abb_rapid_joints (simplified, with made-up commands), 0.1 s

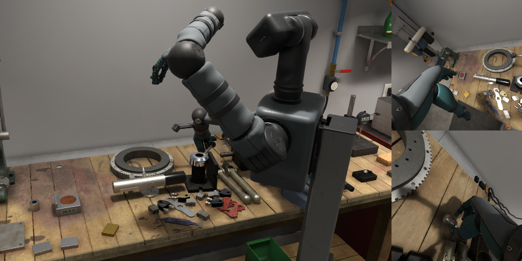R joints 34 48 -35 76 30 -91 63, 434 -415 899, -34 7 -94, 50 -83 -24, 16, tips 15 25 124, 15 68 125, 6 44 74, -10 40 66, -22 39 60. L joints 139 17 -88 96 102 -94 80, 382 -19 1339, 0 0 -100, -100 0 0, 96, tips 15 12 123, 21 -106 124, 4 -106 125, -13 -107 122, -28 -104 102. Torso joints 834. Camera -109 1028 1683, 34 -85 -39, -92 -39 5
T_ROB_R: MoveAbsJ [33.8,48.4,-34.7,76.0,29.6,-91.0,63.1], v10, fine, tool0;
T_ROB_R: g_MoveTo 15.6;
T_ROB_R: Set_thumb [14.6,25.3,124.4];
T_ROB_R: Set_index [15.3,68.1,125.3];
T_ROB_R: Set_middle [6.2,43.6,74.1];
T_ROB_R: Set_ring [-9.7,40.5,66.1];
T_ROB_R: Set_little [-21.6,39.2,59.6];
T_ROB_L: MoveAbsJ [138.6,17.1,-88.0,95.9,101.5,-94.1,79.6], v10, fine, tool0;
T_ROB_L: g_MoveTo 96.0;
T_ROB_L: Set_thumb [15.0,12.0,123.1];
T_ROB_L: Set_index [21.1,-105.6,124.2];
T_ROB_L: Set_middle [4.0,-106.2,125.3];
T_ROB_L: Set_ring [-12.6,-106.9,121.5];
T_ROB_L: Set_little [-28.2,-104.4,102.2];
Set_torso [833.9];

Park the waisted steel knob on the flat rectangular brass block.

T_ROB_R: MoveAbsJ [31.8,48.1,-34.8,75.6,28.9,-88.9,64.1], v150, fine, tool0;
T_ROB_R: g_MoveTo 15.8;
T_ROB_R: Set_thumb [14.7,25.1,124.4];
T_ROB_R: Set_index [15.1,68.5,125.3];
T_ROB_R: Set_middle [6.1,43.4,74.0];
T_ROB_R: Set_ring [-9.7,40.7,66.0];
T_ROB_R: Set_little [-21.4,39.2,59.7];
